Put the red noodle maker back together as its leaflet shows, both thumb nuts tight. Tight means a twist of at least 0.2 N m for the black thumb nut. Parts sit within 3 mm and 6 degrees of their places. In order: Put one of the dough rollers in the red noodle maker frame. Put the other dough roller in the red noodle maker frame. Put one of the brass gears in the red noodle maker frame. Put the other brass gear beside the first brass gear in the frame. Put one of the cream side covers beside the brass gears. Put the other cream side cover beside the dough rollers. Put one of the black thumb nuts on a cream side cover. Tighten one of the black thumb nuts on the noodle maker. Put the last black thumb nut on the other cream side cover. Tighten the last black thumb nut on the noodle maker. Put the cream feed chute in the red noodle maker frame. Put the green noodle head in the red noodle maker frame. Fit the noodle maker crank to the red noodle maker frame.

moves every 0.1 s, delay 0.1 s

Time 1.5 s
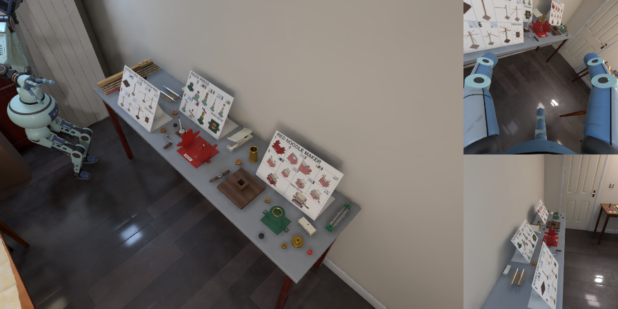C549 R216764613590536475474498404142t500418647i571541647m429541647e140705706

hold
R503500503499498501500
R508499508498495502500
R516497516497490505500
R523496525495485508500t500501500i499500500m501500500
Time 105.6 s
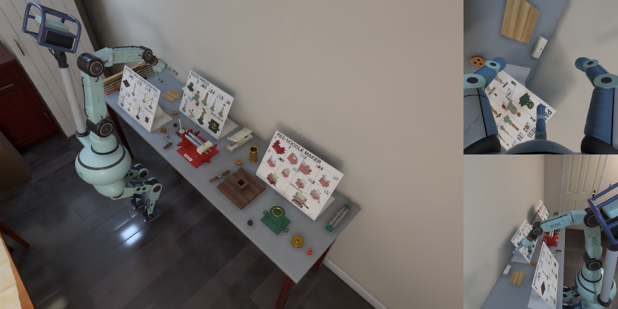C549 R385782684533584543564446555121t500431647i559534647m441534647e315706589

R502505503499500501500
R504511507497500502500
R508518511494500504500
R512525516492500506500
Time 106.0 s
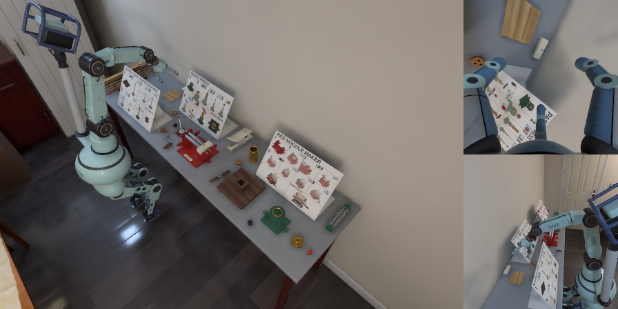C549 R386784685532585541565448556121t500431647i559534647m441534647e317707592

R515533520489500508500
R516538523488500509500
R516540524487500509500
R516539523488500509500
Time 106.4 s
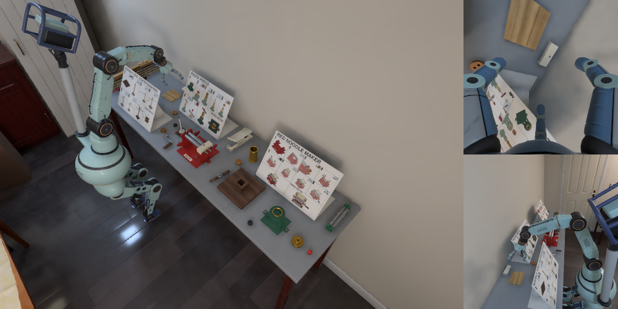C549 R393800694520595525570468564121t500431647i559534647m441534647e333719613

R516538522489500508500
R515535520491500507500
R512533518493500505500
R511530515495500504500
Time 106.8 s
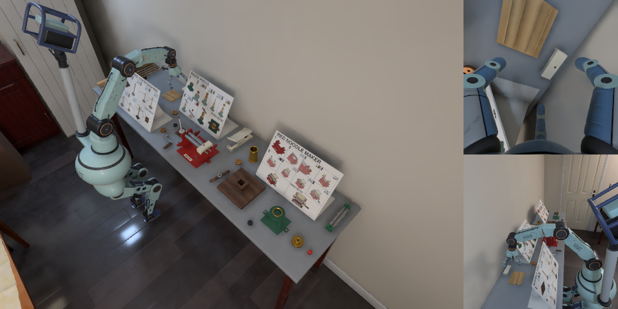C549 R398815702509599510573486567121t500431647i559534647m441534647e343734627

R509523512496500502500
R506516509498500501500
R503511506
R503507504500500500500
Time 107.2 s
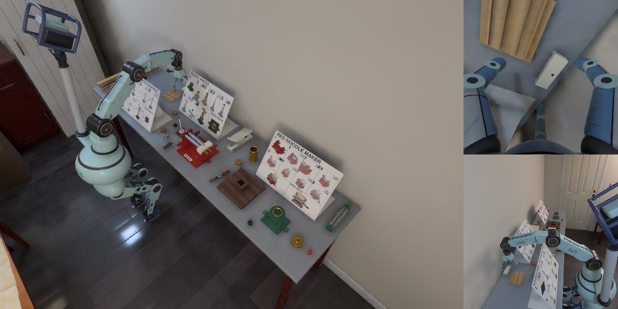C549 R402826708504600504573494568121t500431647i559534647m441534647e349749636

hold
hold
hold
R500504499
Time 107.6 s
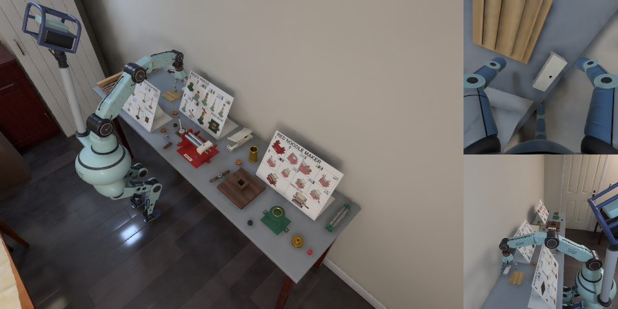C549 R403827708504600504573494568121t500431647i559534647m441534647e350750636

R500508499
R501512500
R501515499
R500518499
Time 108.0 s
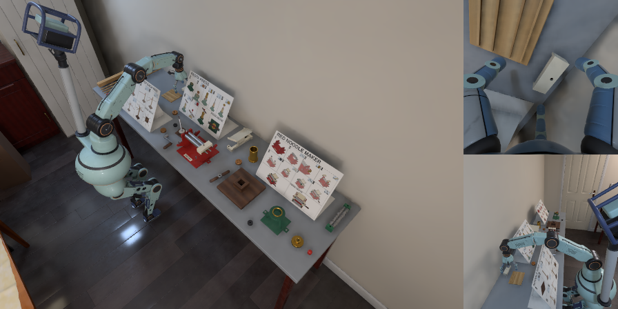C549 R403830708504600504573494568121t500431647i559534647m441534647e350751637

R500518500
R500516500
R500513500
R500508500
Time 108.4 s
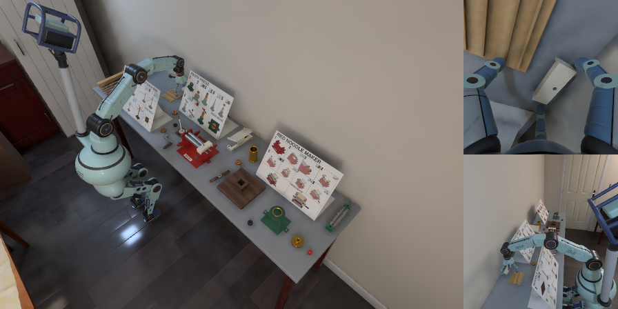C549 R403838708504600504573494568121t500431647i559534647m441534647e351753637

R500507500
hold
hold
Rt500504501
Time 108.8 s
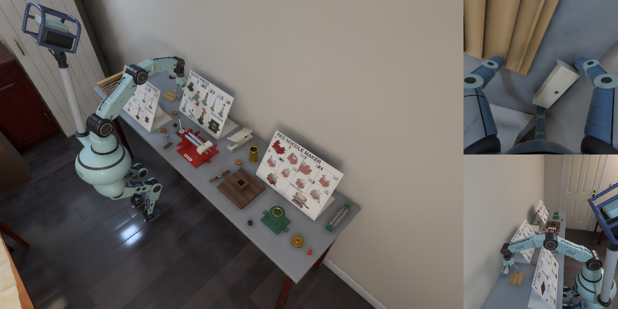C549 R402840708503600503573496568123t500428646i559534647m441534647e351754638

R501504501501500499500
Rt500505502
hold
Rt500506502
hold
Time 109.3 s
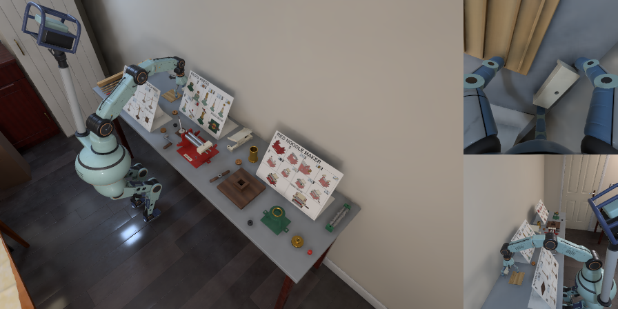C549 R402840708502600502573497568123t500429646i559534647m441534647e351755638

Rt500503501i496497500m505497500
R502502501t500502500i491494500m510494500
R502500501i491494500m510494500
Rt500502500i490495500m510494500
Rt500504501i499501500m501500500
Rt500508501i494499500m506498500
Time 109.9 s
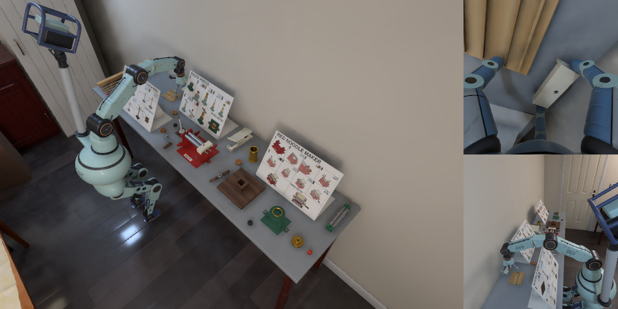C549 R403840708503600503573496568112t500428646i553529647m448529647e351754638

Rt500512502i490496501m510497501
Ri488494500m512495500
Rt500512501i484492500m516493500
Rt500511500i482494499m518494499
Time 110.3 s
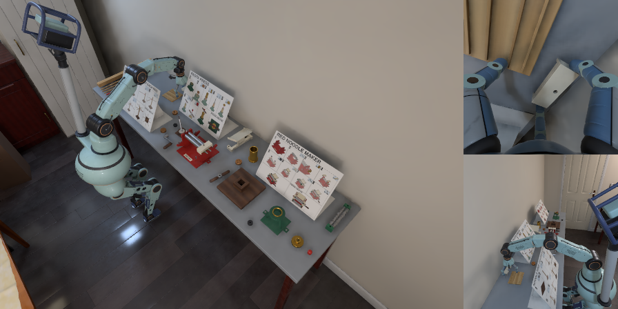C549 R403839708503600503573495568106t500435647i552527647m449527647e351754638

Ri480495499m520495499
Ri479497498m521496498
Rt500503501i480499499m520498499
Ri480500499m520499499
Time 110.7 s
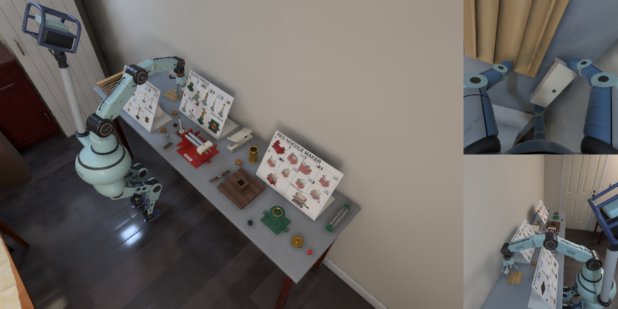C549 R403839708504600503573495568098t500443647i552525647m449525647e351754638

Rt500501500m520500499
Ri480500499m521500499
R500501500m521500499
R500498500t500500501i479499499
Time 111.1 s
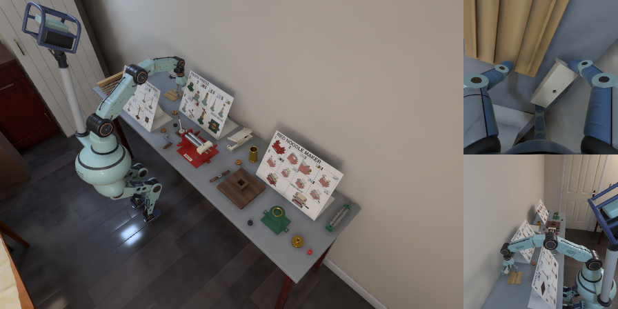C549 R403839708504600503573495568099t500443647i552527647m449527647e351754638

R500493500t500499500i479499499m521500498
R500484500t500504500i483493499m517492499
R498477499t500505500
R496469496501500499500
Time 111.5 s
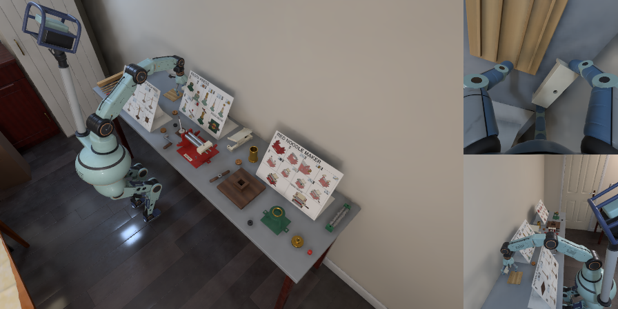C549 R403835708504600504573495568098t500444647i552526646m449527647e350751637

R493463492503500498500
R490460487505500497500
R487461484506500496500
R487460483507500495500
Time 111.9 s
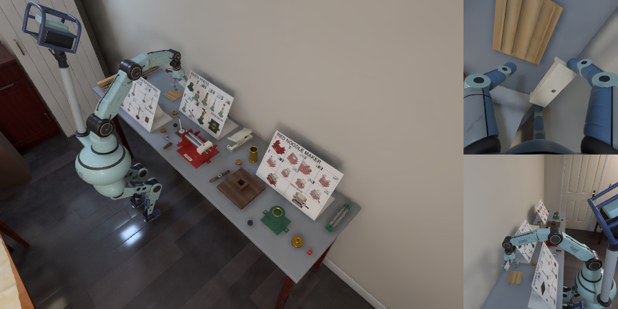C549 R400821705507599508573489567095t500447648i552524646m449523647e346740630

R489459483507501494500
R493457486507502495500
R496455489507503496500
R499455488507504496500
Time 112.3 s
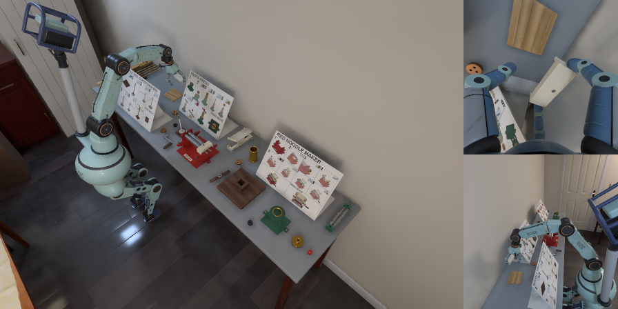C549 R396802698516597519573475564095t500447648i552524646m449523647e336723617

R501454486507506497500
R504457480506508498500
R506460472505511499500
R508466462504514501500
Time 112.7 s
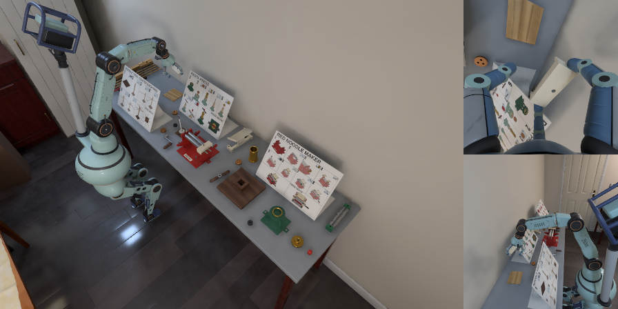C549 R396782691523593528576465555094t500447648i552524646m449523647e329715606

R510474454502516502500
R511485447501519503500
R512494443500521504500
R512503444498520505500
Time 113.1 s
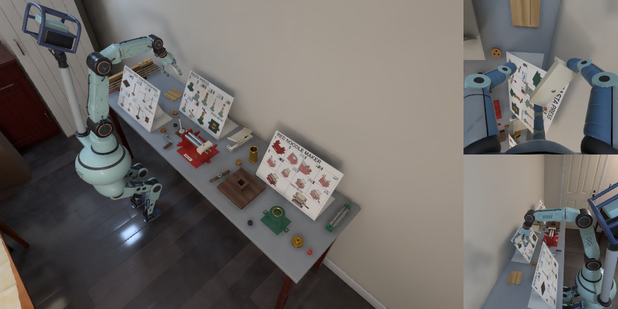C549 R401771672527593526588466533094t500447648i552524646m449523647e322709595

R512509445497520506500
R510512450497519506500
R510514452497518506500
R510515456497517506500
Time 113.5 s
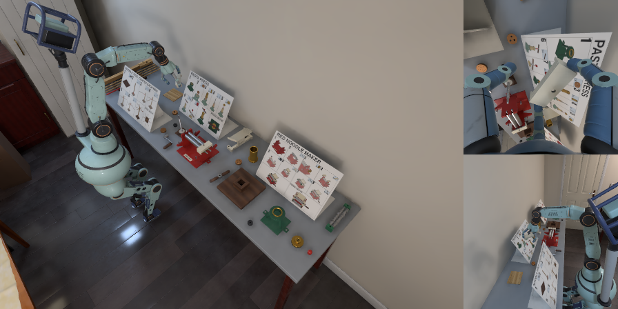C549 R406774648525596516596474505094t500447648i552524646m449523647e318707589

R510516457496517505500
R510516457496517505500
R510516456497517505500
R511516455497517505500
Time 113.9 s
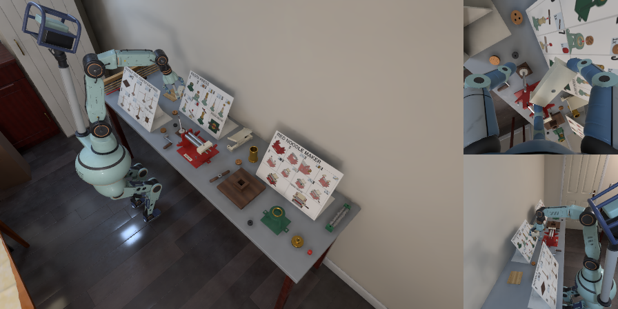C549 R410781628519598506597482481094t500447648i552524646m449523647e319707588

R511517452497518506500
R511517449498520505500
R511514450498519504500
R510511451498518503500
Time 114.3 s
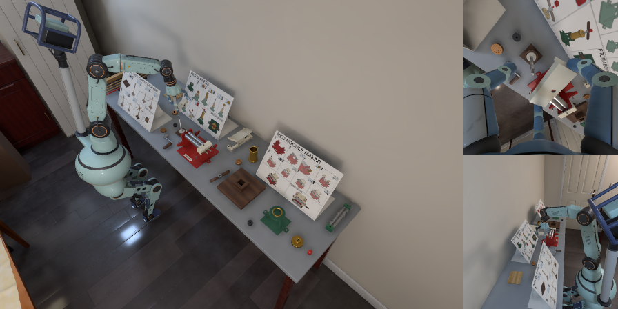C549 R415789603511599499587490452094t500447648i552524646m449523647e326708587

R510509454498517503500
R509510460498514502500
R507512468498511500500
R504514477499508500500
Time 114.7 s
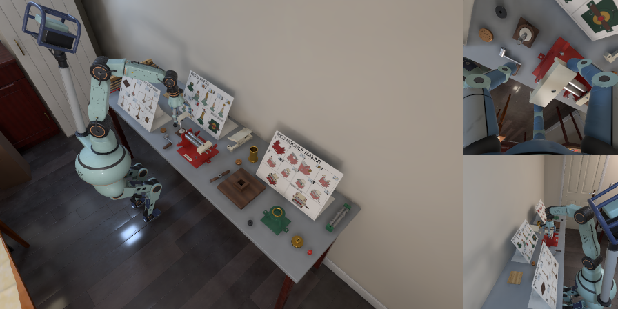C549 R419793586506600495575492434094t500447648i552524646m449523647e330710585

R502513486499505500500
R502511494
R500509498
R500505500
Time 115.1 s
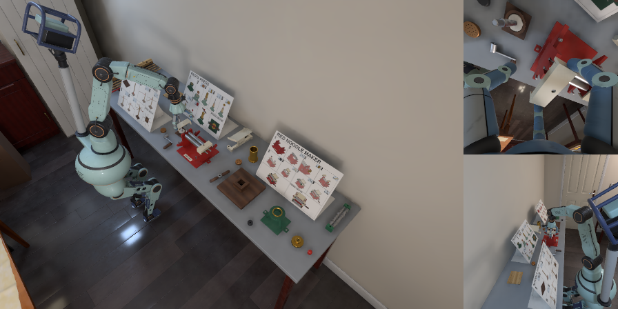C549 R420799579506600494569492428094t500447648i552524646m449523647e333711584

hold
hold
hold
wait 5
R501502501
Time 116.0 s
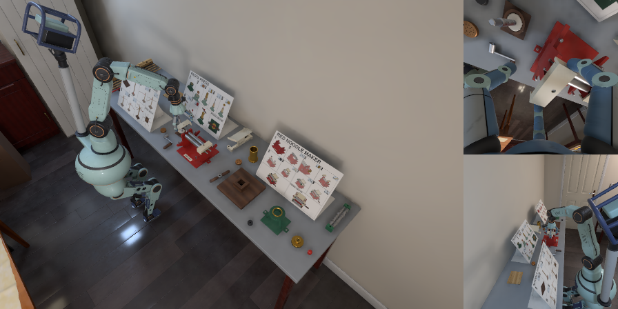C549 R420800579506600493569491428094t500447648i552524646m449523647e333711584

R501504501501500501500
R502505501
R503505502501499501500
R503506502
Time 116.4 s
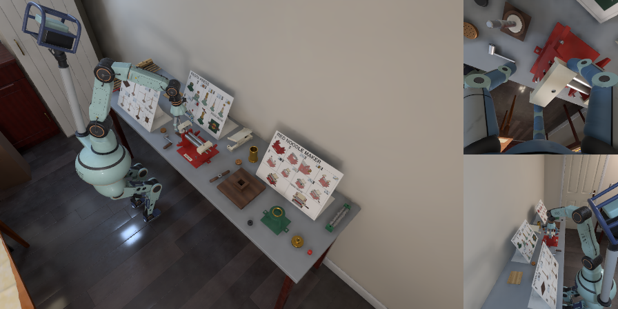C549 R421802579505600494569493428094t500447648i552524646m449523647e335711584

R502507502500500501500
R502507501500500501500
R501507501
R501508501
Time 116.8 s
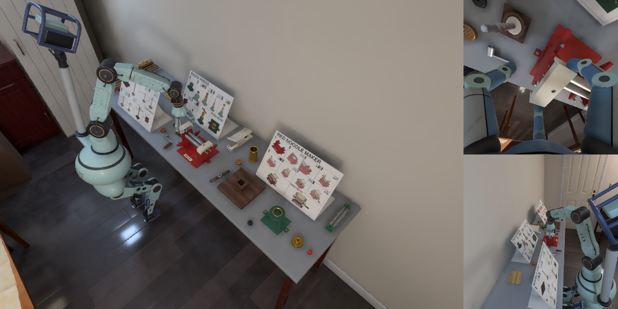C549 R422805580503600495570494429094t500447648i552524646m449523647e337712584

R500509500
R500510500
R500511500
R500511500
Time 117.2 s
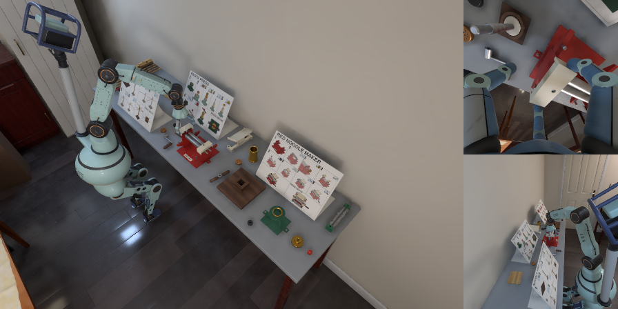C549 R422809580503600495570494429094t500447648i552524646m449523647e339713584

R500510500
R500508500
R500506500
R500504500
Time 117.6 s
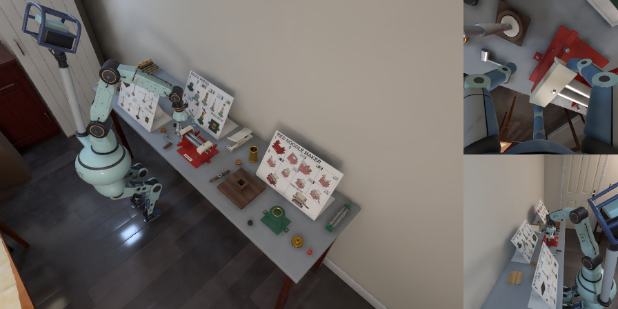C549 R422814580503600495570494429094t500447648i552524646m449523647e341714584

hold
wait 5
Ri484495500m516495499
Rt500496500i489498501m510498500
Rt500490500i500504501m499504501
